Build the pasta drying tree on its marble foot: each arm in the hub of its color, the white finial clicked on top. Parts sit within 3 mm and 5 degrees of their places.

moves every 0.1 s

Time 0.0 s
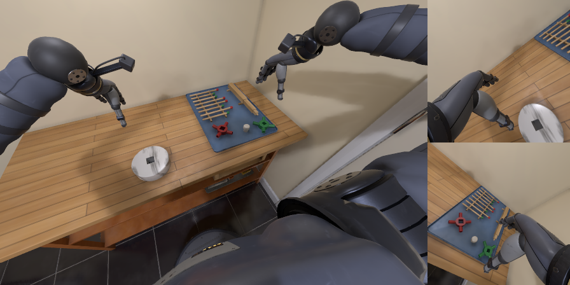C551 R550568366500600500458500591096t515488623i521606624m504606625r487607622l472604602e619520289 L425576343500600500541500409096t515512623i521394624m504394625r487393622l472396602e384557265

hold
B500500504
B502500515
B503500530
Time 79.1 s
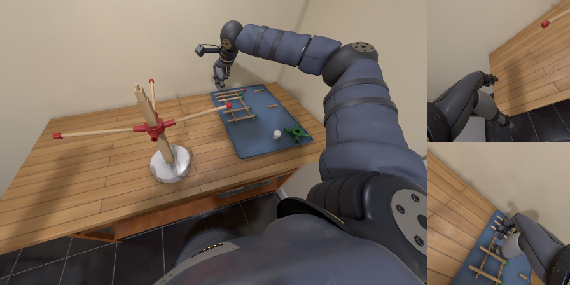C551 R509587401509599490472512595016t515531624i524562626m506562625r490540566l479539560e578538335 L370568262500600500541500409096t515512623i521394624m504394625r487393622l472396602e381543163

R516517545506500504500
R517518544507500504500
R517518544507500504500
R517518544508501504500
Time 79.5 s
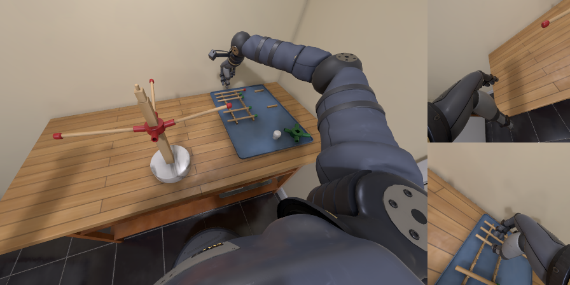C551 R517595421504600499472502596016t515531624i524562626m506562625r490540566l479539560e575544337 L370568262500600500541500409096t515512623i521394624m504394625r487393622l472396602e381543163

R517520543508501504500
R516521540508501504500
R513521533508501504500
R509519525507500503500
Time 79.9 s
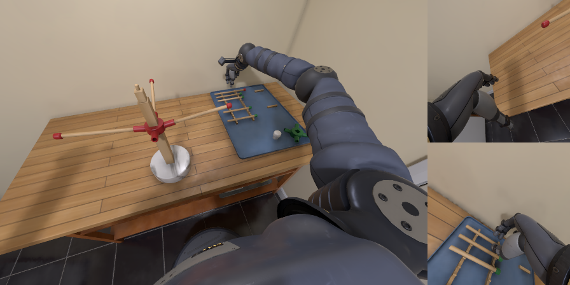C551 R524604438499600509473490596016t515531624i524562626m506562625r490540566l479539560e568552339 L370568262500600500541500409096t515512623i521394624m504394625r487393622l472396602e381543163

R506516516505500502500
R503513509503501502500
R501509504
R500504502501500501500
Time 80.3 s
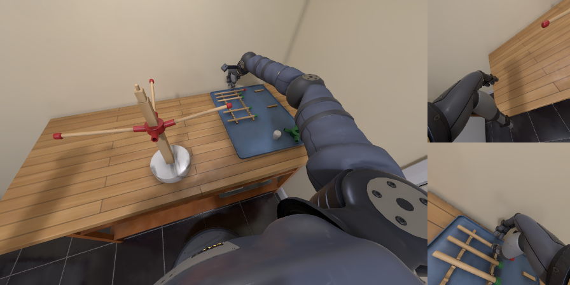C551 R526610443496599514474485595016t515531624i524562626m506562625r490540566l479539560e565557339 L370568262500600500541500409096t515512623i521394624m504394625r487393622l472396602e381543163

R499502500
hold
hold
hold
hold
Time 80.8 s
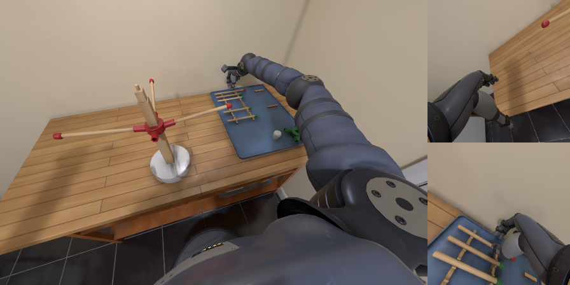C551 R526610443496599515474485595016t515531624i524562626m506562625r490540566l479539560e565557339 L370568262500600500541500409096t515512623i521394624m504394625r487393622l472396602e381543163

R500512500
R499523500501500500500
R499523500
R499516500e496503500
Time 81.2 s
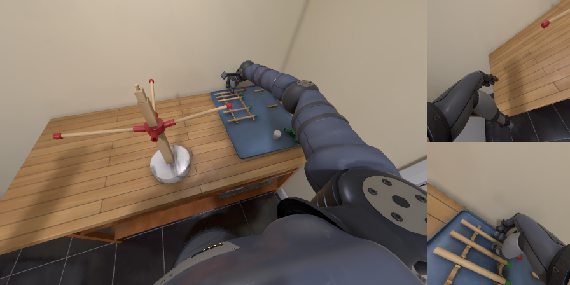C551 R526618443496599515474484595016t515531624i524562626m506562625r490540566l479539560e563561339 L370568262500600500541500409096t515512623i521394624m504394625r487393622l472396602e381543163

R500508500e496500501
R500501500e499501500
hold
hold
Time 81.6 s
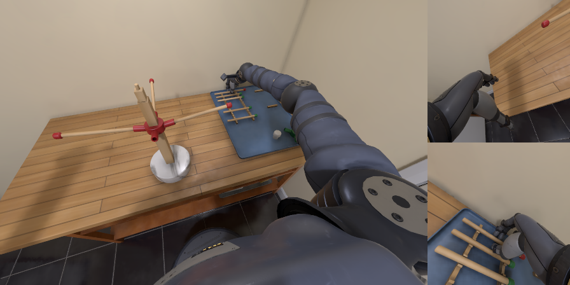C551 R526619443496599516474484595016t515531624i524562626m506562625r490540566l479539560e563561339 L370568262500600500541500409096t515512623i521394624m504394625r487393622l472396602e380543163

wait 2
Rt500504501i498498500m499496499
hold
Rt501505500i498497500m499496499
Rt501506499i499496499m499496499
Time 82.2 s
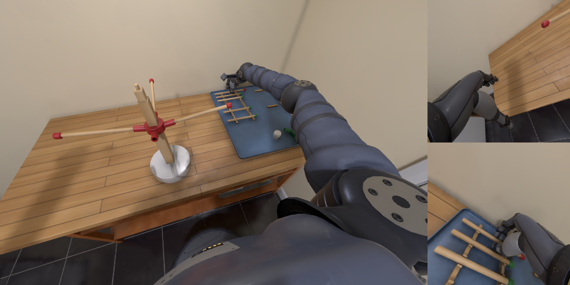C551 R526619443496599516474484595010t515535625i522560626m505558624r490540566l479539560e563561339 L370568262500600500541500409096t515512623i521394624m504394625r487393622l472396602e380543163

Ri499496499m499496499
Rt501509498i500496499
Rt501510497i500496499m499496498
Rt500511497m499495498
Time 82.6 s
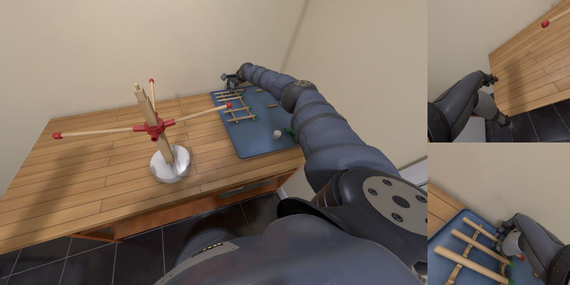C551 R526619443496599516474484595006t515537625i521558625m504557624r490540566l479539560e563561339 L370568262500600500541500409096t515512623i521394624m504394625r487393622l472396602e380543163

hold
Rt500511497
Rm501495498
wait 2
R500496500
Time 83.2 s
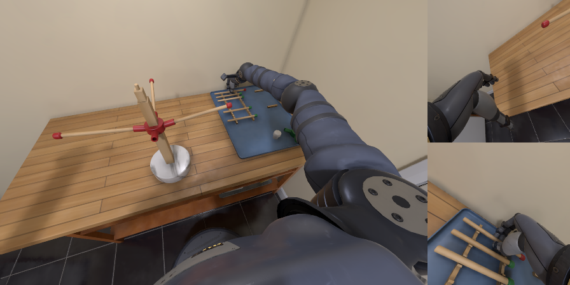C551 R526619443496599516474484595006t514537625i522558625m504557624r490540566l479539560e563561339 L370568262500600500541500409096t515512623i521394624m504394625r487393622l472396602e380543163

R500491500
R500485500
R500484500
R500489500
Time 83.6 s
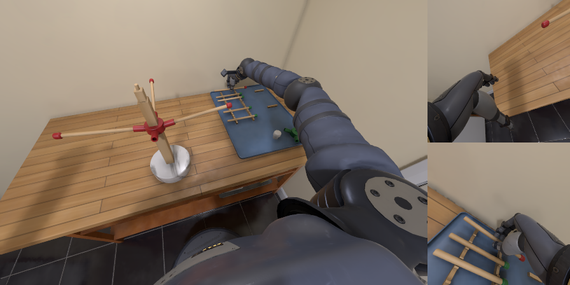C551 R526614443496599516474484595005t514537625i522558625m504557624r490540566l479539560e564559339 L370568262500600500541500409096t515512623i521394624m504394625r487393622l472396602e380543163

hold
hold
hold
R500499499 L500498500
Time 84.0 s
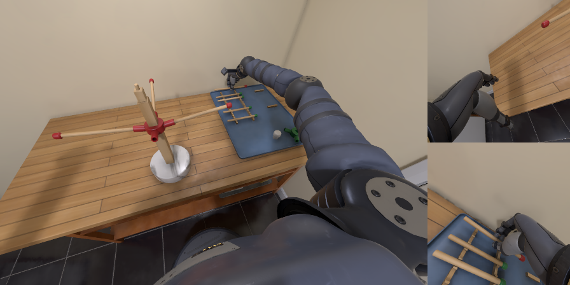C551 R526613443496599516474484595005t514537625i522558625m504557624r490540566l479539560e564558339 L370568262500600500541500409096t515512623i521394624m504394625r487393622l472396602e380543163

R500494499e500492501 L500494500e500494499
R500487500e499486500 L500488500e501487499
R500481500e498482500 L500482499e501481499
R500478499e500479500 L500477499e500479500
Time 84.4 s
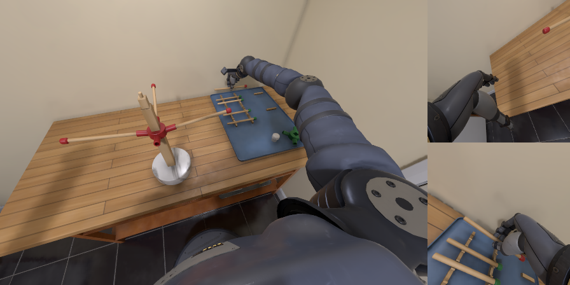C551 R526613443496599516474484595005t514537625i522558625m504557624r490540566l479539560e564559339 L370567262500600500541500409096t515512623i521394624m504394625r487393622l472396602e380545163

R500473500e500475500 L500472500e499478502
R500474500e500476500 L501474500e499479502
R500477500e500478500 L501478500e500479500
R500479500e500480500 L500480500e500479500
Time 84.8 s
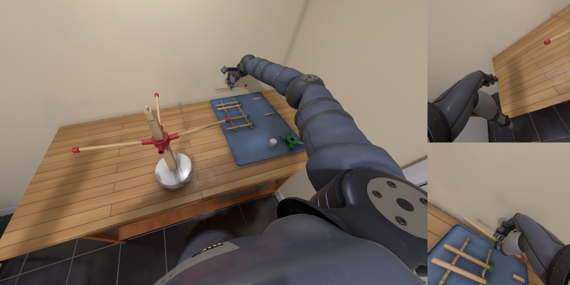C551 R526611443496599516474484595005t514537625i522558625m504557624r490540566l479539560e565558339 L371566262500600500541500409096t515512623i521394624m504394625r487393622l472396602e380545164

R500479500e500479500 L500480500e500479500
R500480500e500479500 L500479500e500478500
R500480500e500480500 L500480500e500480500
R500481500e500481500 L500481500e500481500
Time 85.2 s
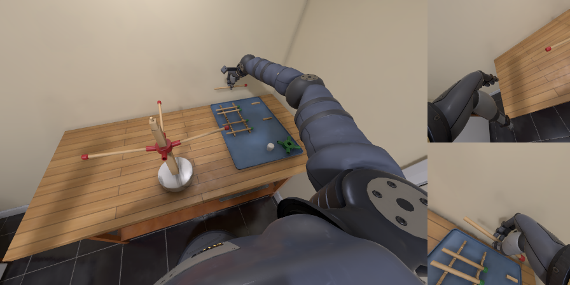C551 R526611443496599516474484595005t514537625i522558625m504557624r490540566l479539560e565558339 L370566262500600500541500409096t515512623i521394624m504394625r487393622l472396602e380544164

R500481500e500481500 L500482500e500481500
R500480500e500481500 L500481500e500481500
R500481499e500481500 L500480500e500481500
R500480499e500480500 L501479500e500479500
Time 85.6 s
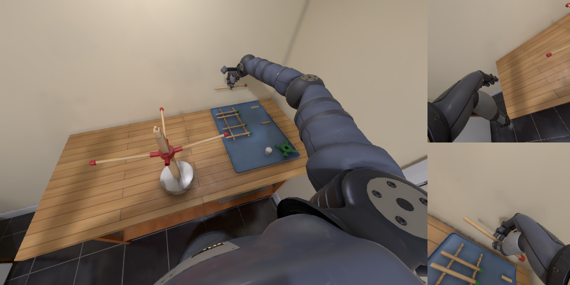C551 R526612443496599515474484595005t514537625i522558625m504557624r490540566l479539560e565558339 L370566262500600500541500409096t515512623i521394624m504394625r487393622l472396602e380545164

R501481500e499479500 L501481500e501477498
R501485500e498482500 L500486500e503478497
R500492500e498489500 L500492499e503486497
hold
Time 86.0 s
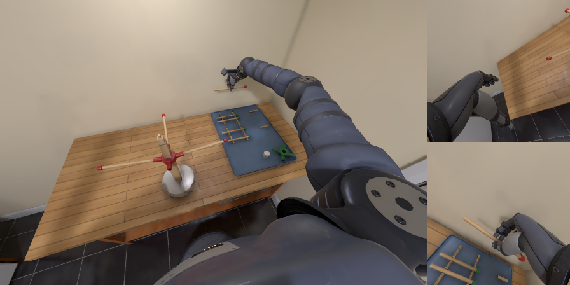C551 R526614443496599516474484595005t514537625i522558625m504557624r490540566l479539560e564558340 L371568262500600500541500409096t515512623i521394624m504394625r487393622l472396602e381543163

hold
hold
hold
L500499500
R500498499499501501500
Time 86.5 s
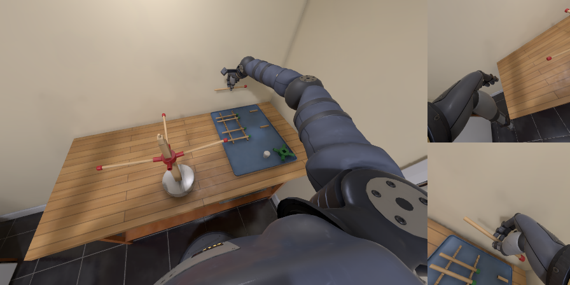C551 R526613443496599515474484595005t514537625i522558625m504557624r490540566l479539560e564558339 L371568262500600500541500409096t515512623i521394624m504394625r487393622l472396602e381543163

R500496497496502502500
R499493492492503504500
R497491484490505505500
R495488476488506507500
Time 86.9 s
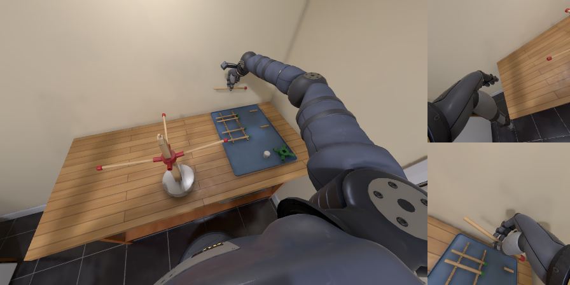C551 R525610438490599504481494598005t514537625i522558625m504557624r490540566l479539560e566556339 L371568262500600500541500409096t515512623i521394624m504394625r487393622l472396602e381543163

R494486468486507508500
R493486462485507508500
R492486459485507508500
R491486456484507509500
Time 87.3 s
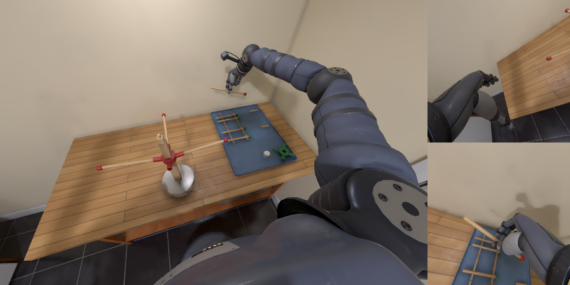C551 R521604420477596485491514599005t514537625i522558625m504557624r490540566l479539560e577551336 L371568262500600500541500409096t515512623i521394624m504394625r487393622l472396602e381543163

R490485454484506509500
R490485454484506509500e522490490
R490485454484506509500
R491485453483505509500
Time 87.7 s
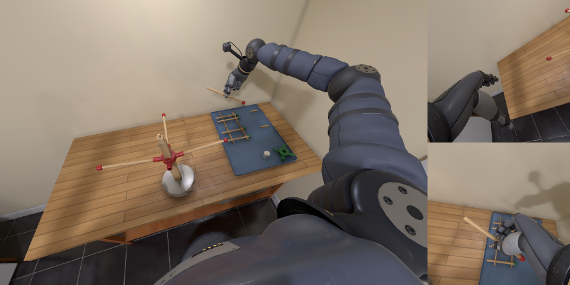C551 R516598400462586466497535594005t514537625i522558625m504557624r490540566l479539560e587548332 L371568262500600500541500409096t515512623i521394624m504394625r487393622l472396602e381543163

R491485453483504509500
R491485455483504509500
R491485456483504509500
R490485456483504509500
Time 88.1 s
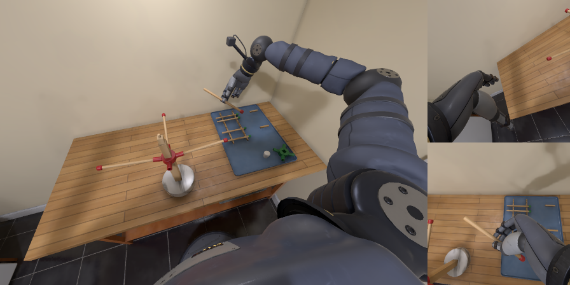C551 R511591379449570450497556582005t514537625i522558625m504557624r490540566l479539560e595548327 L371568262500600500541500409096t515512623i521394624m504394625r487393622l472396602e380543163

R491485457484503509500
R491486458484503509500e515499489
R491487459483503509500 Le500500500
R490489460483503509500
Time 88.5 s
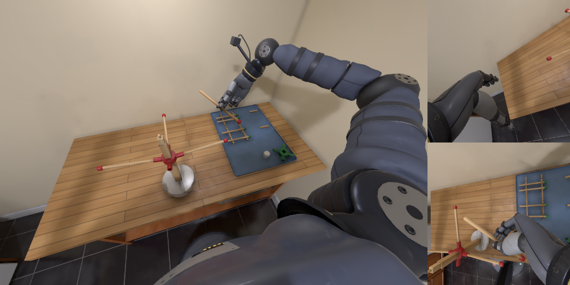C551 R507584361438549439492574567005t514537625i522558625m504557624r490540566l479539560e601548323 L371568262500600500541500409096t515512623i521394624m504394625r487393622l472396602e381543163

R490491460483503509500
R489492460483503509500
R489495459484504509500
R488498458484505509500
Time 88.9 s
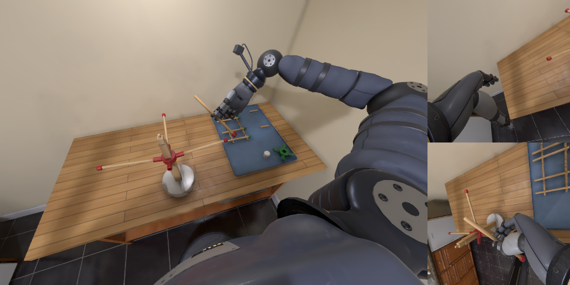C551 R502580343429525434485586548005t514537625i522558625m504557624r490540566l479539560e607551318 L371568262500600500541500409096t515512623i521394624m504394625r487393622l472396602e381543163

R487501459484505509500
R486504459484505508500
R485507458484506508500e509503491
R484510457484506507500
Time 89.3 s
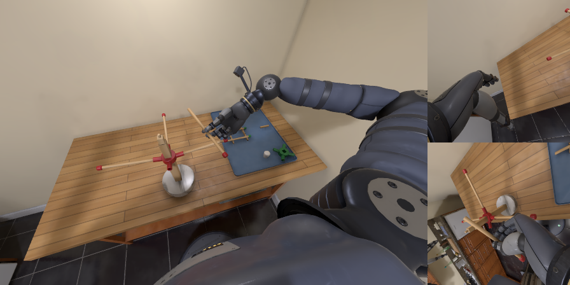C551 R495582324422500437477593528005t514537625i522558625m504557624r490540566l479539560e611553313 L371568262500600500541500409096t515512623i521394624m504394625r487393622l472396602e380543163

R483512456484507507500
R482516456484508506500
R482518457485508506500
R481520458485508506500
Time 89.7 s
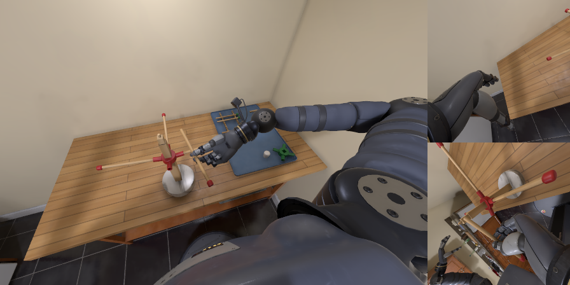C551 R487588306417478449470595509005t514537625i522558625m504557624r490540566l479539560e612556312 L371567262500600500541500409096t515512623i521394624m504394625r487393622l472396602e380543163

R481521459484508505500
R481522460484508505500
R481522462485508505500
R482522466485508505500
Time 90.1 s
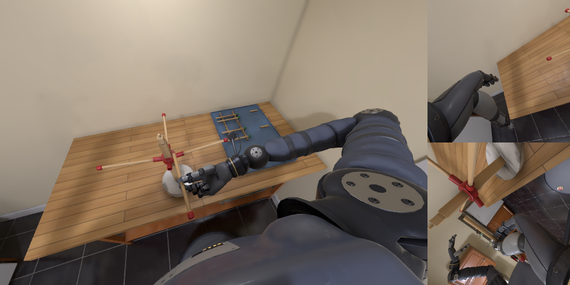C551 R478596289414461467462592490005t514537625i522558625m504557624r490540566l479539560e606568316 L371568262500600500541500409096t515512623i521394624m504394625r487393622l472396602e380543163

R484521472486508505500 L500500500
R486518479487507505500
R489514486489505504500
R493510492492504503500
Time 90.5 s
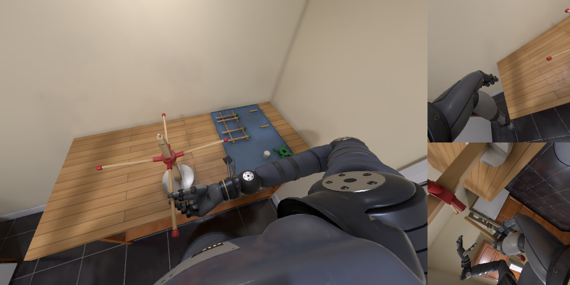C551 R472603282415450483454586478005t514537625i522558625m504557624r490540566l479539560e601589310 L370567262500600500541500409096t515512623i521394624m504394625r487393622l472396602e380543163

R496506498494503502500
R498504501496502501500
R499502501498501501500
hold
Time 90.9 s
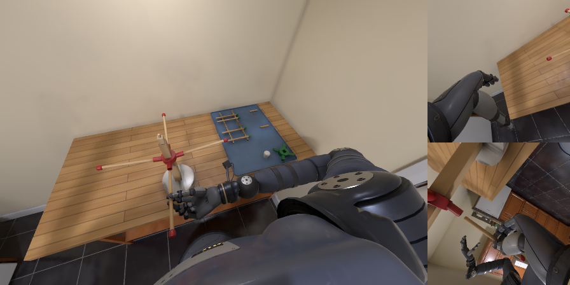C551 R471604282416448488452584475005t514537625i522558625m504557624r490540566l479539560e601595305 L370568262500600500541500409096t515512623i521394624m504394625r487393622l472396602e380543163

R500500500499500500500
hold
hold
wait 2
R499502503
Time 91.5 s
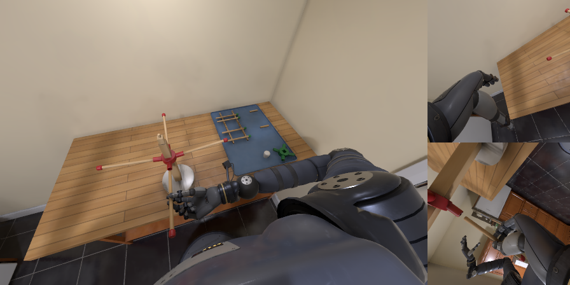C551 R471604282416448488452584474005t514537625i522558625m504557624r490540566l479539560e601596305 L370568262500600500541500409096t515512623i521394624m504394625r487393622l472396602e380543163

R498503506
R498502505
hold
R500500501
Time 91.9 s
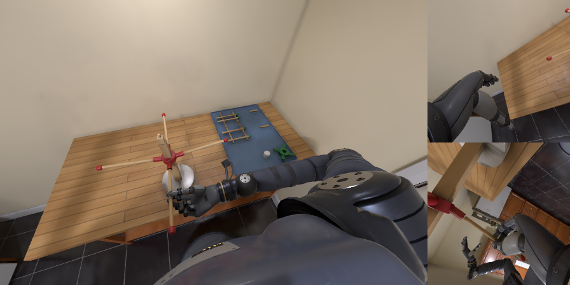C551 R470605284416448488452584474005t514537625i522558625m504557624r490540566l479539560e601596305 L370568262500600500541500409096t515512623i521394624m504394625r487393622l472396602e380543163

hold
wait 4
R500500501500501500500
R499501503
R499501504
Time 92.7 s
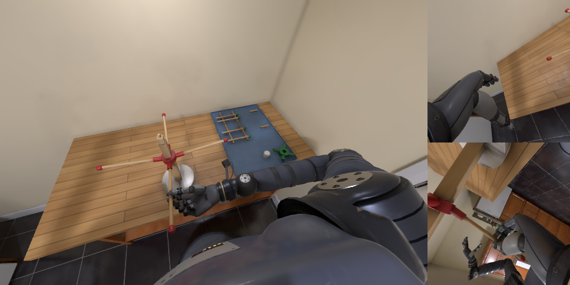C551 R470605285415448489452584475005t514537625i522558625m504557624r490540566l479539560e601596305 L370568262500600500541500409096t515512623i521394624m504394625r487393622l472396602e380543163

R498501508
R497502512
R496503513
R497502512
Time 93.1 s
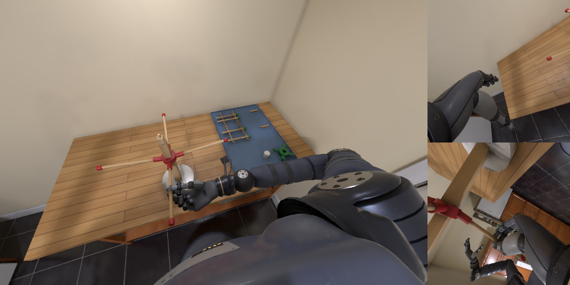C551 R469606289415448489452584474005t514537625i522558625m504557624r490540566l479539560e600597305 L370568262500600500541500409096t515512623i521394624m504394625r487393622l472396602e380543163

R498501508
R499501503
hold
R500500501
hold
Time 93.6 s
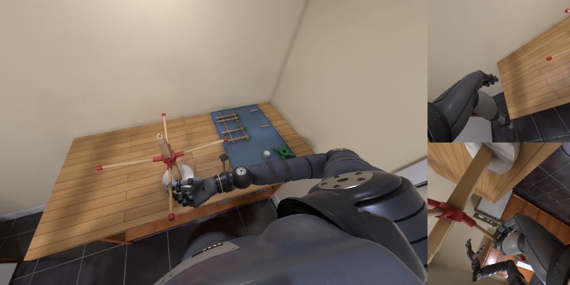C551 R468606292415448489452584474005t515537625i522558625m504557624r490540566l479539560e600597305 L370568262500600500541500409096t515512623i521394624m504394625r487393622l472396602e380543163

hold
hold
R501501500t499501499i500498499m500498499
R502501500t501500500i500499500m500499500
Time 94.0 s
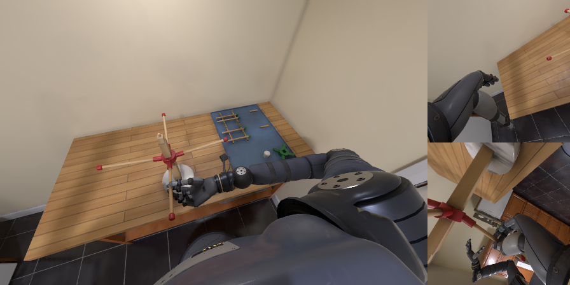C551 R469607292415448489452584474007t514536625i522558625m504557624r490540566l479539560e600597305 L370568262500600500541500409096t515512623i521394624m504394625r487393622l472396602e380543163

R502501500t500499500i500502500m500502500
R503502500t500498500i500503500m500503500
R508505501t500497500i500504500m500504500
R515508502500500499500t500491499i500508500m500508500
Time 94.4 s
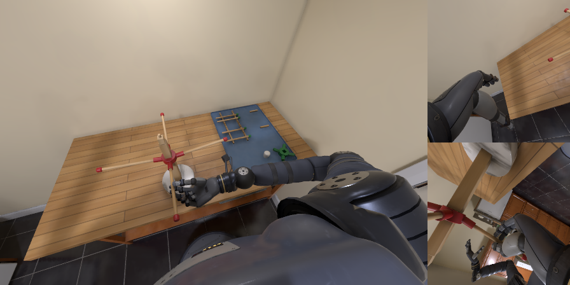C551 R471608292415448489452584474014t515533625i522562625m504561624r490540566l479539560e602597303 L371568262500600500541500409096t515512623i521394624m504394625r487393622l472396602e381543163

R528512506503500494500t500484499i501515500m501516501
R539514510507500489500t500479499i501522500m501523501
R547513514509501485500t500480500i501520500m502521501
R550512517510501484500i501511500m502511500
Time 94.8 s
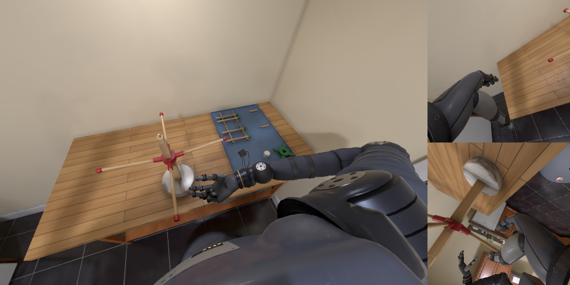C551 R489615297407465486468593484061t515510625i523586625m505586626r490540566l479539560e613582300 L370568262500600500541500409096t515512623i521394624m504394625r487393622l472396602e380543163

R550510519510501484500
R550509520510501484500
R549508522510501484500
R548508523509501484500
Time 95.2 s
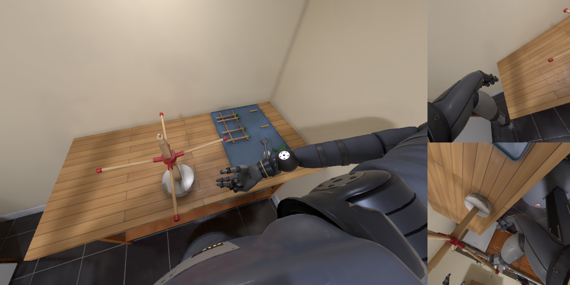C551 R510620306402491484492600499066t515506625i523587626m506587626r490540566l479539560e623556296 L370568262500600500541500409096t515512623i521394624m504394625r487393622l472396602e380543163

R546508523509501484500
R544508524509501483500
R541508524508501483500
R539508524508501483500
